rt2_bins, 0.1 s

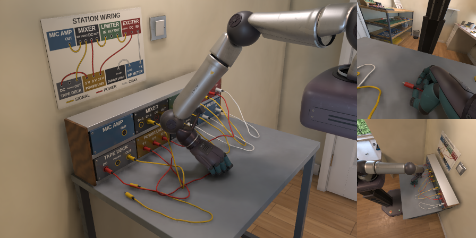R 432 8 -1, -2 -46 -89, -100 4 0, 6, tips 18 32 106, 18 62 108, 7 44 74, -10 40 66, -21 39 59. Base. Camera -76 785 594, 61 -68 -41, -76 -65 -3

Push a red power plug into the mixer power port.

0 128 128 128 128 128 128 240 128 128 128 128 128 128 128 128 128 128 128 128 128 128 128 128 128 128
